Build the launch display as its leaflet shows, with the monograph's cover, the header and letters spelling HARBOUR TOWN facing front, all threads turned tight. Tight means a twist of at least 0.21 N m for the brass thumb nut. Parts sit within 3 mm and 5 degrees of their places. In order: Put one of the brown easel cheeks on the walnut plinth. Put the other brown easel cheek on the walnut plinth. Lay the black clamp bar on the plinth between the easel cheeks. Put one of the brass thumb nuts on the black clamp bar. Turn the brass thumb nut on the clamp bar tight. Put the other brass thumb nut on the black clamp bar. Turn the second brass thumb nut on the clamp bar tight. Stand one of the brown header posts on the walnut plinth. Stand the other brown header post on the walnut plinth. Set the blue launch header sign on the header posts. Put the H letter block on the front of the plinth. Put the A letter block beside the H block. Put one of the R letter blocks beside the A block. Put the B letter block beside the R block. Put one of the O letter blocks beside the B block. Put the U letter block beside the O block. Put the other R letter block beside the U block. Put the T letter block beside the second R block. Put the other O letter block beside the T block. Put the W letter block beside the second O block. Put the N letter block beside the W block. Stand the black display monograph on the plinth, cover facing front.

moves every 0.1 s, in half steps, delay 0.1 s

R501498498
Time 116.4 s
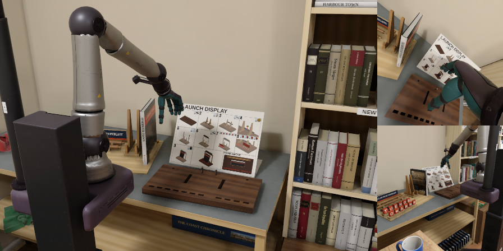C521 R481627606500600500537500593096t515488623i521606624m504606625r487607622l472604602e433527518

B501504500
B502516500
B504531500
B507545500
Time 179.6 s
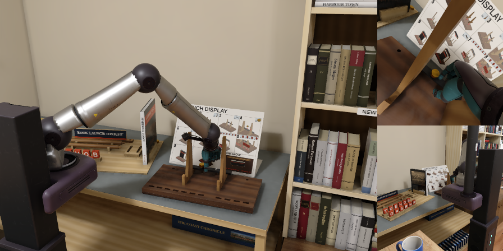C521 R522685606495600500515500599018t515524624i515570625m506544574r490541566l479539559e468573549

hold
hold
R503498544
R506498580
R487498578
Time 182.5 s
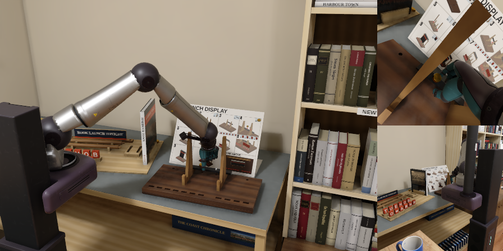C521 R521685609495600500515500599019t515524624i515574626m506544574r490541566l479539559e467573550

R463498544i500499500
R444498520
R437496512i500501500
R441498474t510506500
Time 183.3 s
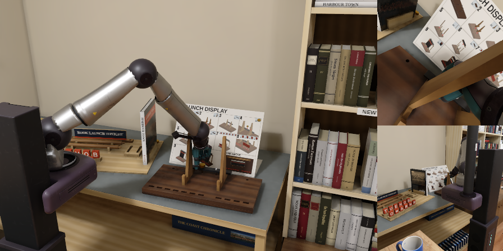C521 R512686610495600500515500599016t518525624i515570625m506544574r490541566l479539559e465569548

R562498486
R558498519e509532533
R537500558t499499500i500490499
R494498568i500494500
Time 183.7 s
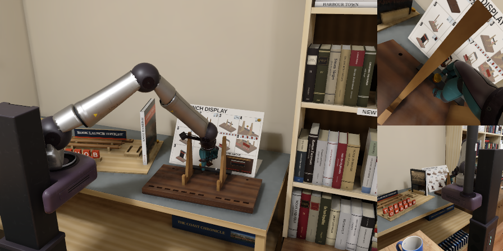C521 R521686609495600500515500599019t516524624i515574625m506544574r490541566l479539559e468573549

R463500544i500499500
R446498521
R437498512i500501500
R441498474t510506500
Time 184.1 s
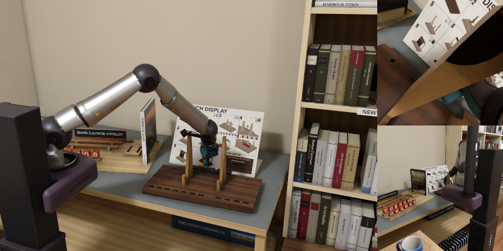C521 R520686617495600500515501599023t507519624i515569625m506544574r490541566l479539559e466574555

R457496437t513512500
R497496432t507511499
R530498457t500502500
R550500480
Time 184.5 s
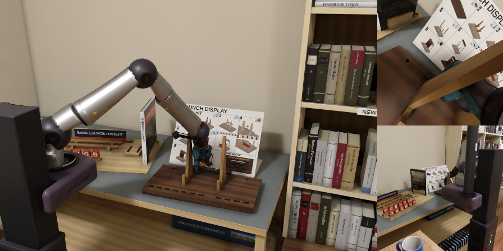C521 R512686610495600500515500599016t518525624i515570625m506544574r490541566l479539559e466569548

R560500487t497498501
R558500519i498494499
R536500559t499499500i499490499
R497498567i500493499e491516551
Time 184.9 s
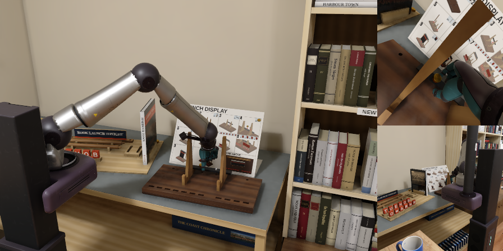C521 R521686609495600500515500599019t515524625i515574626m506544574r490541566l479539559e468573549

R463498544i500499500
R444496520
R436498509
R441498474t510506500i500501500
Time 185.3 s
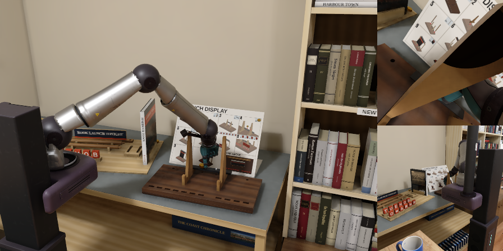C521 R520686617495600500515501599023t506519624i515569625m506544574r490541566l479539559e466574555

R457498437t513512500
R496498434t508511499
R530498457t501502500
R551498478t498499500
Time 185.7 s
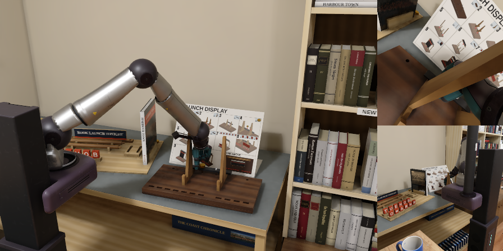C521 R512686610495600500515500599016t517525624i515570625m506544574r490541566l479539559e466569549

R560498478
R550498475i499494499
Rt499499500i499489499
Ri500489499
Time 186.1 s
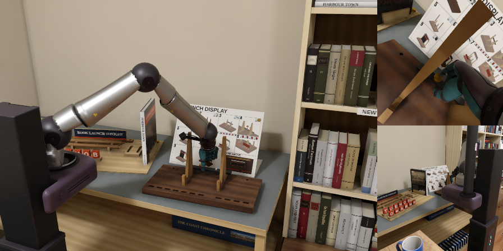C521 R520686608495600500515500599021t516524624i514577626m506544574r490541566l479539559e468572548

Ri500494499
Ri501500500
Ri500503500
hold
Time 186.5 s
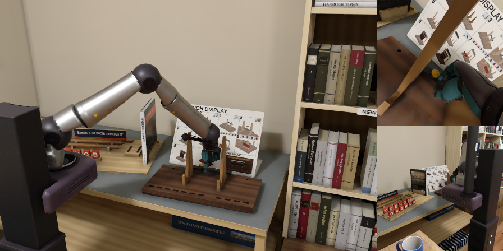C521 R522686606495600500515500599016t515524624i515567625m506544574r490541566l479539559e468573548

R499498506
R504498542
R507500579
R487500574
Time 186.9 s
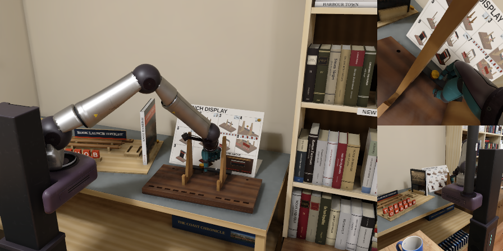C521 R522686608495600500515500599018t515524624i515570625m506544574r490541566l479539559e468574549

R464500543e484490528
R445498518
R435498511t505504500
R440498473t512506501
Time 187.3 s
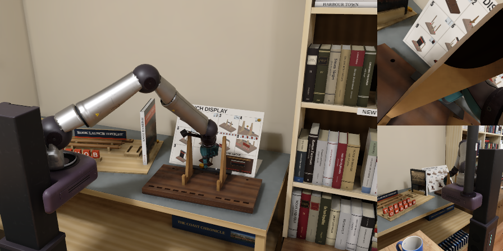C521 R520686617495600500515501599022t505520624i515570625m506544574r490541566l479539559e466574555

R451498436t518509501
R492496434t514513499
R531498455t501502499
R552500479t497499500
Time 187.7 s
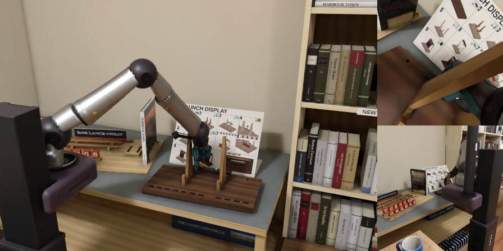C521 R512686611495600500515500599016t519525624i515570625m506544574r490541566l479539559e466569549

R560500482499500497500
R555498497498492490500i498497500
R536498517498482486500t499499500i498493499
R490502531498468486500i499490499
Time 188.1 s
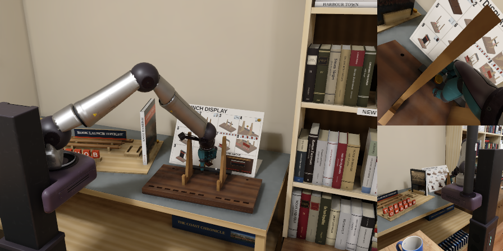C521 R520686609496600500513500599021t516524624i515576626m506544574r490541566l479539559e468573549

R462500528499462484500i500498500
R462500510502460483500
R477498502503458484500i500501500
R490498497503458484500i500501500
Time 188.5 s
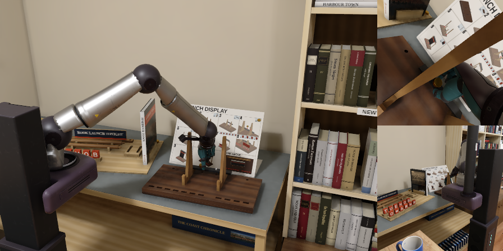C521 R518686613505600500493501600017t515524624i515569625m506544574r490541566l479539559e468574550

R495500497502460486500e505510498
R495500497503472490500
hold
hold
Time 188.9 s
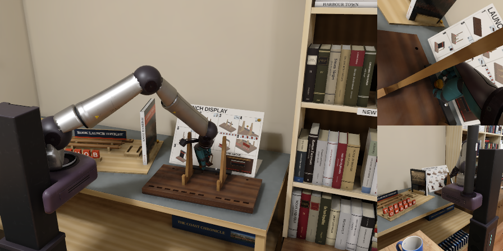C521 R517686613513599504471500596018t515524624i515570625m506544574r490541566l479539559e469575549

R498498499
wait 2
R498496499t500504500i500495500
R500494500
R500494500499502502500t500504500i500495500
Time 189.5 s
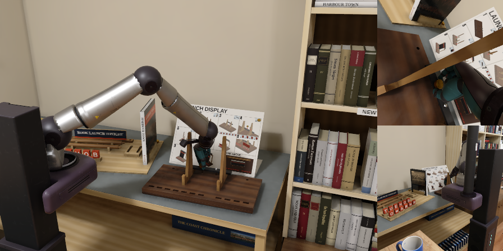C521 R517686613513599504469500595017t515524624i515569625m506544574r490541566l479539559e469575549

R500496500t499500500i500499500
R500498500499504502500t500512497i501488496m500500498r500500499l500500499
R498498499499508502500t502524492i504477491m500500497r500500497l500500497
R500498500499518506500t503532487i505469486m500500497
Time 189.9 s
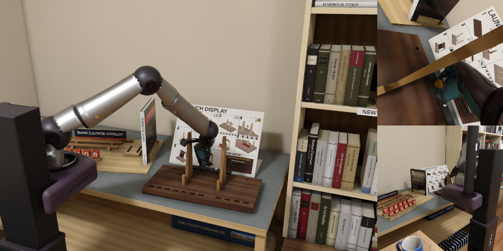C521 R517686613512599504470500595013t515526624i515566625m506544574r490541566l479539559e469575549

R500496500498526508500m500500497r500500497
R502496501498534513500i504471487m500500497r500500497l501501498
R502496501498536513500t502527490i501474489m500500497l501501498
R502496501498538513500t504524492i502477491m500500497r500500497l501501498
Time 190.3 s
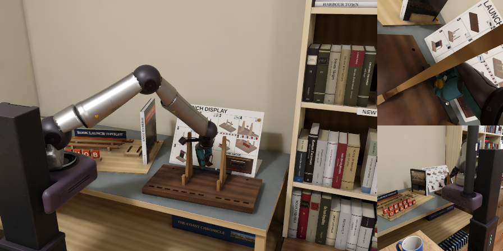C521 R517686613508600501482500598010t515528624i518563625m507544570r490540562l479540556e468574550

R503496499498538513500t505528490i500475489m500500497l500500498
R494496499500536513500t503531488i495471486m500500497r500501497l500500498
R498496499501534512500t506530488m500500497l500500498
R497494501500524509500t507530488m500500497r500501498l500501498
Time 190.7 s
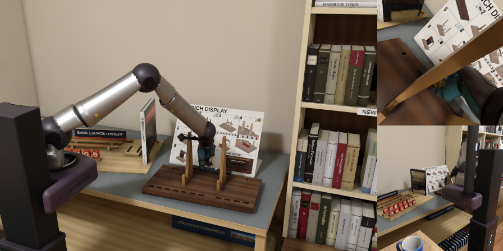C521 R518686613500600500505500600009t514529624i525562625m507544566r490541559l479540553e467573551

R504494500t511530488i500473487m500501498r500501498
hold
Rt512531487i502474488m500501499r499501499
hold
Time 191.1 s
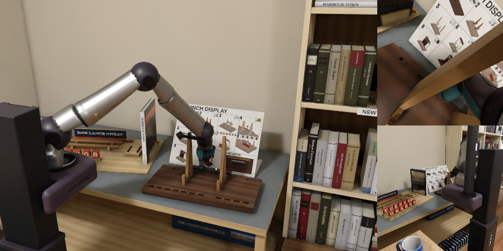C521 R517686613496600500515500599009t512529624i519562625m507545563r490542557l478541551e467572551

hold
R508494497499514502500
R509494495502526505500
R509494495503536508500i505475489r500501499
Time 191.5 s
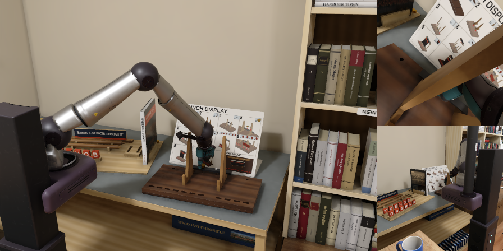C521 R516686614495600500516500599009t518529624i516562624m507545563r490542556l478541551e466572551

R512494494503536508500t503528488
R512494488502526505500t493511495i505475488
Rt494506499
Rt494507498
